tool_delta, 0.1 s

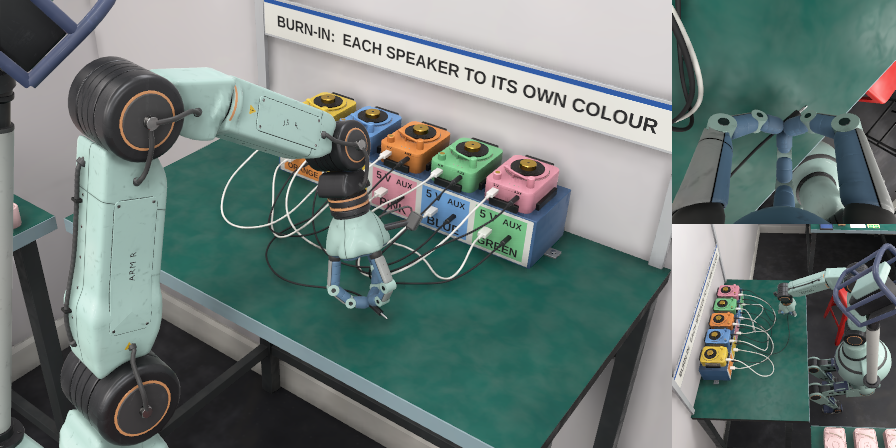R 59 791 992, 22 94 -28, -39 -18 -90, 2, tips 0 -9 132, 7 4 129, -8 5 133. Base. Camera 828, 0 54 84, 100 -1 0

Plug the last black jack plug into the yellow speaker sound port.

R498498484500500500498t500505497i500500501m506492494 B500500500
